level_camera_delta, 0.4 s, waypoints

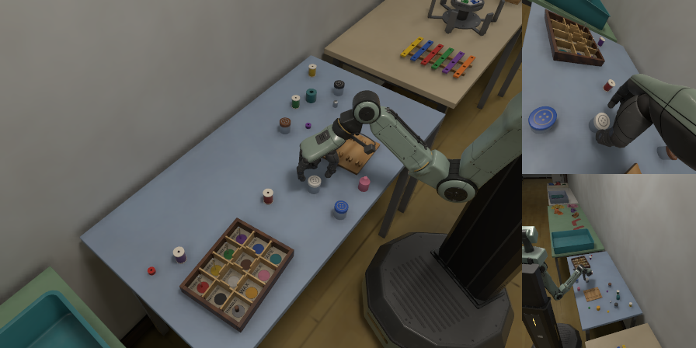R 128 951 778, -1 100 0, -99 -1 -15, 37, tips 19 18 149, 20 94 150, 8 52 90, -13 48 80. Base. Camera 1025, -3 77 64, 100 4 0

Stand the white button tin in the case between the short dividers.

R502500502500500499499t500500501i500500500m500501500r500500500 B500500500
